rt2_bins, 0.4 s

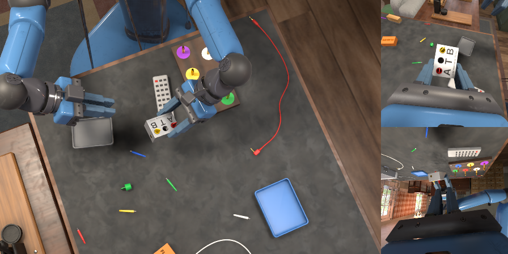R 409 60 218, -11 80 -59, -94 -29 -21, 15. L 408 199 137, 49 -62 -61, -82 -57 -8, 50. Base. Camera 668 289 1293, -22 -3 -98, -14 99 0

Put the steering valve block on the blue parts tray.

0 129 117 128 130 127 126 215 159 196 120 146 136 120 147 128 128 128
